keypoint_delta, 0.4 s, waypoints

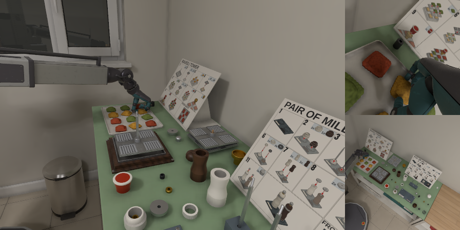R -150 448 1054, -8 99 -8, 85 11 51, 19, tips 16 20 106, 17 76 104, 6 33 80, -8 30 72, -17 30 64. Base. Camera 452, 2 40 92, 100 -4 0

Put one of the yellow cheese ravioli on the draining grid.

R502488500512502507484498490t501511496i501490498m500499494r500498494l501500495 B500500500
